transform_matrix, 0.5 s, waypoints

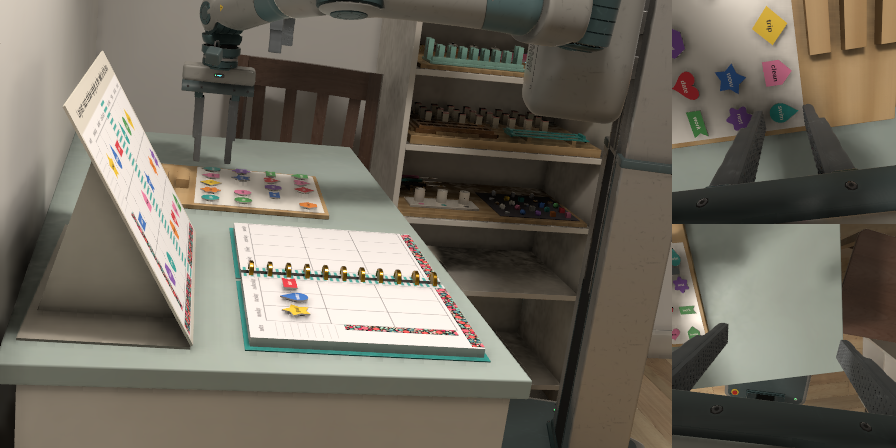R 625 -17 232, 0 0 -100, 0 -100 0, 128. L 694 221 40, 0 1 -100, 98 22 0, 45. Base. Camera 300 2033 478, 8 -96 -28, -99 -12 11
right matrix: 1.000 -0.001 -0.002 0.625 -0.001 -1.000 -0.002 -0.017 -0.002 0.002 -1.000 0.232; gripper: 0.128
left matrix: -0.221 0.975 0.002 0.694 0.975 0.221 0.006 0.221 0.005 0.003 -1.000 0.040; gripper: 0.045
base: 0.000 0.000 0.000

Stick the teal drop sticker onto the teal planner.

right matrix: 1.000 -0.001 -0.001 0.625 -0.001 -1.000 -0.001 -0.017 -0.001 0.001 -1.000 0.232
left matrix: -0.221 0.975 0.001 0.695 0.975 0.221 0.005 0.222 0.005 0.002 -1.000 0.022
